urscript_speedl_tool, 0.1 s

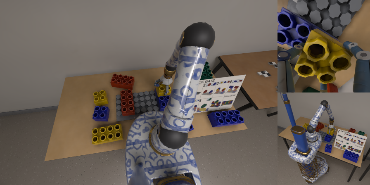R 202 737 474, 0 100 0, -15 0 99, 112, tips 0 -61 147, 58 33 147, -55 32 147. Base. Head -8 60. Camera 859, 0 87 50, 100 0 0

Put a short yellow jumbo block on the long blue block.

speedl(in_tool([0.000, 0.000, 0.000, 0.00, 0.00, 0.00]), a=5)
rq_move(51)
set_thumb([0.000, -0.018, -0.002])
set_index([0.000, 0.000, 0.000])
set_middle([-0.008, 0.014, 0.000])
set_base([0.000, 0.000, 0.00])
set_head([0.00, 0.00])
